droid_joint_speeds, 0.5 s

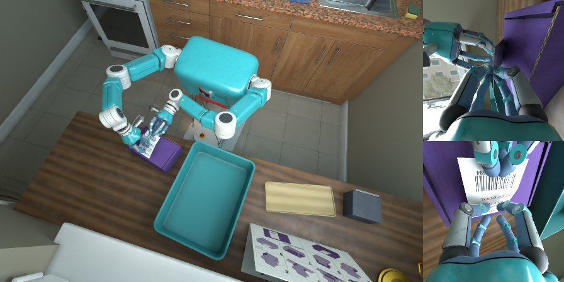R joints 112 46 -67 62 112 -90 7, 611 -113 115, 4 36 -93, 78 58 26, 20, tips 0 -17 123, 17 0 123, 0 17 123, -17 0 123. L joints 117 16 -80 101 23 -100 147, 537 -104 122, 98 -11 -18, -20 -69 -69, 1, tips 0 7 123, 7 0 123, 0 -7 124, -7 0 123. Torso joints 167. Base. Camera 812 324 991, -38 -17 -91, -43 90 1

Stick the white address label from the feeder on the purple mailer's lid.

[-0.10, 0.01, 0.00, 0.08, -0.05, 0.09, 0.01, 0.84, 0.000, 0.000, 0.000, 0.000, 0.000, 0.000, 0.000, 0.000, 0.000, 0.000, 0.000, 0.000, -0.03, 0.00, 0.08, -0.03, 0.13, 0.03, -0.07, 1.00, 0.000, 0.000, 0.000, 0.000, 0.000, 0.000, 0.000, 0.000, 0.000, 0.000, 0.000, 0.000, 0.000, 0.000, 0.000, 0.000]
